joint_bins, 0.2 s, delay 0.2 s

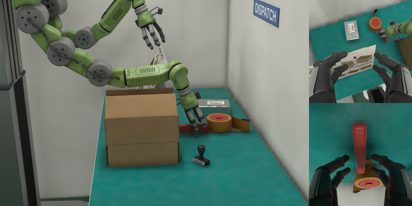R joints -2 36 10 49 28 -88 -72, 725 -159 46, 36 6 -93, -16 99 0, 54, tips 18 -35 147, 18 35 147, -18 35 147, -18 -35 147. L joints -10 -6 89 56 64 -150 147, 563 97 345, 42 -13 -90, -29 -96 0, 64, tips 18 40 147, 18 -40 147, -18 -40 147, -18 40 147. Torso joints 712. Base. Camera 538 -1971 765, 0 95 -32, 100 -1 -2

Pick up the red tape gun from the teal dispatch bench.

128 128 128 128 128 128 128 35 128 135 128 128 122 128 128 123 128 128 134 128 128 128 128 128 128 128 128 130 128 128 128 128 128 128 128 128 128 128 128 128 128 128 128 128
